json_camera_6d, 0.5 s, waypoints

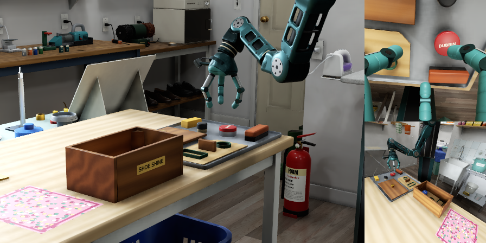R 127 -61 1950, -2 97 23, 87 -10 49, 71, tips 0 -44 152, 38 22 152, -38 22 152. Base. Camera 512, 1 -97 -23
{"arm": {"position": [0.127, -0.061, 1.950], "rotation": [-0.501, -0.210, 0.839, 0.865, -0.099, 0.492], "gripper": 0.071, "thumb": [0.000, -0.044, 0.152], "index": [0.038, 0.022, 0.152], "middle": [-0.038, 0.022, 0.152]}, "base": [0.000, 0.000, 0.000]}

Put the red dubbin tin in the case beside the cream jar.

{"arm": {"position": [0.153, -0.020, 2.004], "rotation": [-0.459, -0.210, 0.863, 0.889, -0.099, 0.448], "gripper": 0.072, "thumb": [0.000, -0.044, 0.152], "index": [0.038, 0.022, 0.152], "middle": [-0.038, 0.022, 0.152]}, "base": [0.000, 0.000, 0.000]}
